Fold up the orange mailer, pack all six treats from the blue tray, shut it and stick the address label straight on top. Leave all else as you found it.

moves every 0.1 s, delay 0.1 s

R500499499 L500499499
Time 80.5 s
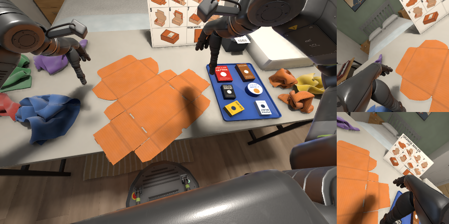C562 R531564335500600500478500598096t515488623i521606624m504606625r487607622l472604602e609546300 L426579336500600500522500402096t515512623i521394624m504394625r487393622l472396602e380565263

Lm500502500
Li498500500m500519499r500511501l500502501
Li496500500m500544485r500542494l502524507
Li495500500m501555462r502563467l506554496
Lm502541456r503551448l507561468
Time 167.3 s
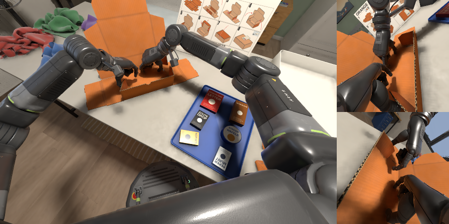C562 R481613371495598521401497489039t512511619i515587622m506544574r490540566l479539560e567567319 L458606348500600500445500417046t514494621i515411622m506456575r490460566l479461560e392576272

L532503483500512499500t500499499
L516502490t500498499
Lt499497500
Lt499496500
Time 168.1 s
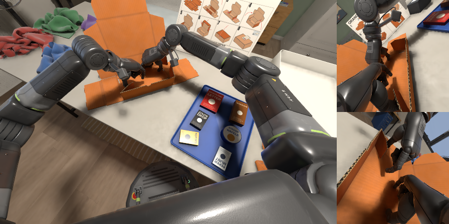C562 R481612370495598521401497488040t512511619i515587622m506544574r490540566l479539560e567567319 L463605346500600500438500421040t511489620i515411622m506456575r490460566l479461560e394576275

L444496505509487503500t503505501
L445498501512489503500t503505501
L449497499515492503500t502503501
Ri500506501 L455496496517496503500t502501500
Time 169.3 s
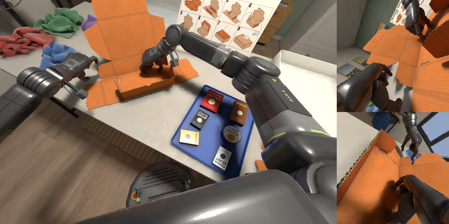C562 R481612370494598521401497488040t511511619i515587622m506544574r490540566l479539560e567567319 L415603359486581557454545424045t515494621i515411622m506456575r490460566l479461560e374580244

Ri502508500 L521502469495500502500
L530496466492500502500
L539496475489501502500i504506501
L547499488486501502500
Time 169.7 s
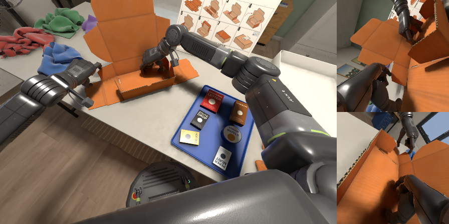C562 R481613371495598521401497489040t512511619i515587622m506544574r490540566l479539560e567567319 L421602349484583554454542422046t514494621i512409621m506456575r490460566l479461560e374582241

L547500505487501502500i503502501
Ri502508500 L542501519491501500500
L532505531495501499500e527503541
Ri501508501 L521509539
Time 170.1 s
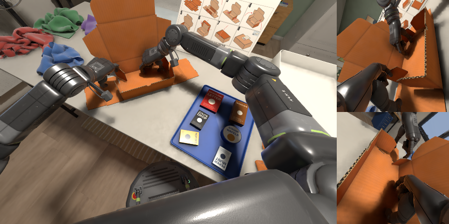C562 R481613371495598521401497489040t512511619i515588622m506544574r490540566l479539560e567567319 L440602350484590540452528417044t514494621i516414622m506456575r490460566l479461560e381584254

L511509533i500499500
Rt500498501 L504505518i500498500
Li500497500
hold
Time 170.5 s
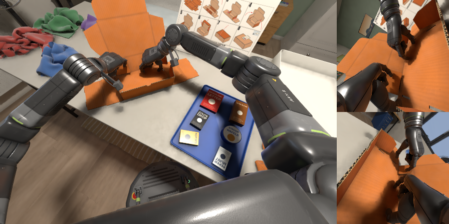C562 R481612370495598521401497488039t512512619i515588622m506544574r490540566l479539560e567567319 L444605360484591539452527417044t514494621i516414622m506456575r490460566l479461560e389584264

R501514499t500497500 L496497491500500500500i499497500
L488491477499500500500
L480488468498498499500
Ri501508500 L476490471498496497500
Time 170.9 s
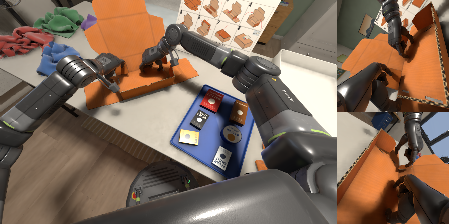C562 R481612370494598521401497488040t511511619i515588622m506544574r490540566l479539560e567567319 L441603354484591539452527416046t514494621i515411622m506456575r490460566l479461560e386584261

L472495477497493495500i500501500
L466498482496490494500
L471499487496492495500
Rt498499501 L485500494
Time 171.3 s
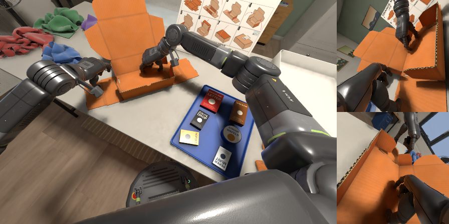C562 R481612371495598521401497488041t511510619i515588622m506544574r490540566l479539560e567567319 L429601345486593533463527411045t514494621i515412622m506456575r490460566l479461560e378582251

L496500499499499499500
Rt499499500
Rt499499500
Rt499498500
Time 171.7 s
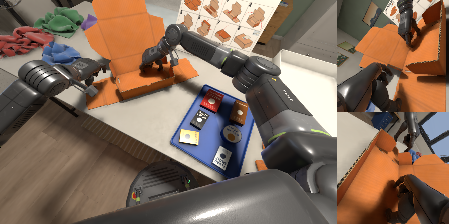C562 R481612371495598521401497489041t511511619i515588622m506544574r490540566l479539560e567567319 L427601344487594532465526410045t514494621i515412622m506456575r490460566l479461560e376581248

hold
L500501500
hold
Rt500499500
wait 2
R502496496t503501497i500496492 L491500492496495499500t501496496i500506492
R503478492t505507488i501489486 L484500484491490497500t502489486i501511485
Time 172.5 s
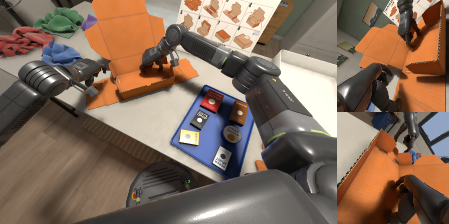C562 R481612370495598521401497489041t510510619i515589622m506544574r490540566l479539560e567567319 L427601343487594531466526410045t514494621i515412622m506456575r490460566l479461560e376581248

R504460490500501498500t505508495i501489498 L480498479489487496500t501489493i500506497m500500499
R508451489500502499500t502512497i501487500m500500497r500500497l500500498 L481497477489487496500t500490497i500507501m500500497r500500498l500500498e491488491
R514451489498505499500t500497498i500500496m500499500r500501500l501500500 L481497476489487496500t500500497i500501496m501500500r500501500l500501500
R520454492496509499500t500496495m500500501r500500501e517475499 L481498478489488496500t500500494i500500492m500500501r500500501
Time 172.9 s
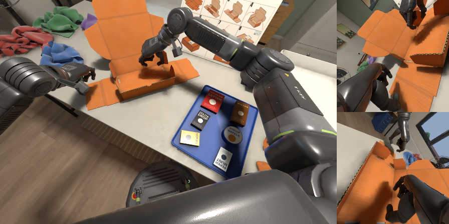C562 R484597366498598520400500490023t516521612i516574615m506544573r490540565l479539559e572561318 L419601334488598515484513402027t516482612i516423616m506456573r490460565l479461559e374577244

R530469499495514500500t501496495i500504494l500500501e524482495 L481499479489488496500t500502495i500498494r500500501l500500501
R538486506495516500500t500499500i500502500e527491492 L481501480489487497500t500501500i500500499
R544497510494517500500t500507499i501492497m500500498r500500498l500500499e528497490 L483505484491487501500t500492498i501509497m500500497r500500497l500499498
R545501511494518501500t500501499i500499499m500500499r500500499l501500500e528499489 L487510490492487506500t500498499i500501500m501500500r500500499l501500500
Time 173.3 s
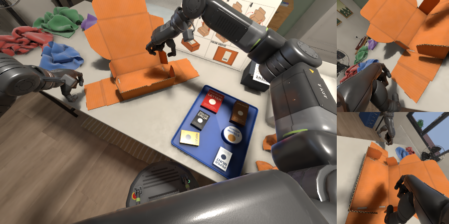C562 R497587366501599514401500510030t516516608i516578609m506544575r490540566l479539560e581553317 L411601325492600498502498400028t516483608i516423608m506456574r490460566l479461560e371573240

R546502512495519501500t501504498i501496498 L488513493492487509500t500501499i500499500m500500501r500500501
R545502512495518500500t500498499i499503501m500500501r500500501l500500501 L490512494493488509500l500500501
R544503512495518500500 L493508496496493506500r500500501
R543506511496518500500t500498500i500502501
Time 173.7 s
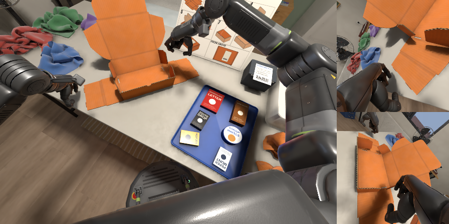C562 R513587370503600506405501532024t516520607i516574607m506544574r490540566l479539559e592553311 L406605322484598487518490402026t516482606i516424608m506456574r490460566l479461560e372574243

R538514511498518499500
R534522511500519498500
R531527511502519498500e515504489
R530527511502518498500
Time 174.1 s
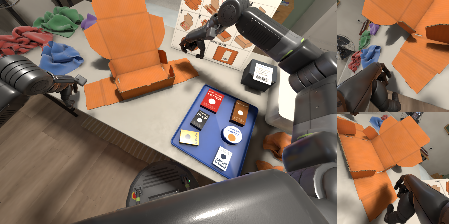C562 R530594376505600502419503559027t516518607i516576608m506544574r490540566l479539560e600555306 L406606322482597486520489403027t516483607i516424608m506456575r490460566l478461560e372574243

R526524509502517495500
R520519507502515491500
R515516505503514489500
R513514504503513488500
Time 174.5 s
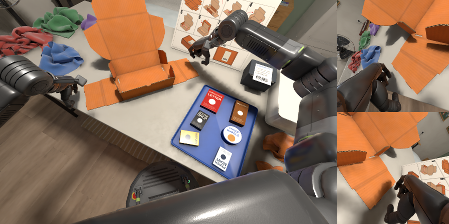C562 R541604380514599502436507576027t516518607i516576608m506544574r490540566l479539560e604556303 L405606322482597486520489403027t516483607i516424608m506456575r490460566l478461560e372574243

R508508502502509492500
hold
hold
R500499499
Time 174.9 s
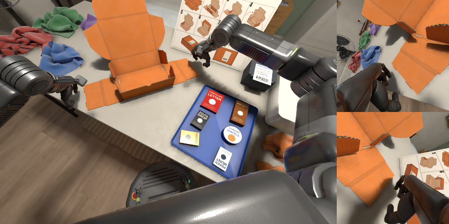C562 R544607381523597503445511583027t516518607i516576608m506544574r490540566l479539560e602556304 L406607322482597486520489403027t516483607i516424608m506456575r490460566l478461560e372574243

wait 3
R501498498 L500499498
L500499497
hold
hold
R500499499
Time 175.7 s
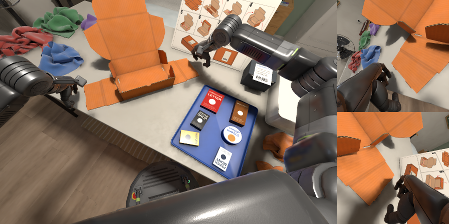C562 R544607380523597503445511583027t516518607i516576608m506544574r490540566l479539560e603556304 L406607321482597486520489403027t516483607i516424608m506456575r490460566l478461560e372574243

hold
R499504498 L501504500
R499512498 L501513500
R498519498 L501520500
R499522498 L501522500
R499517498 L502518500
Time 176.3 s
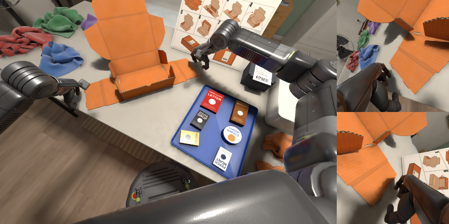C562 R544610380523597503445511583027t516518607i516576608m506544574r490540566l479539560e602558304 L406610321482597486520489403027t516483607i516424608m506456575r490460566l478461560e372576242

L501509499500500500500
hold
R500501499 Li500499501
hold
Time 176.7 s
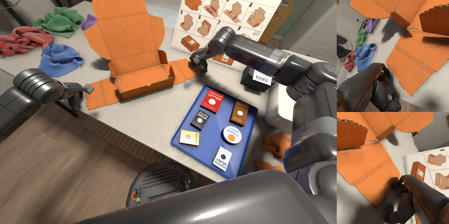C562 R543616380523597503445511583027t516518607i516576607m506544574r490540566l479539560e602560304 L406616322482597486520490403027t516483607i516424607m506456575r490460566l478461560e373578242

R499501499 L501501499
R497501498 L504501500i500499501
R494501496i499501501 L507500501
R492500495 L509500502i499498502
R491500495i499502501 L508499502
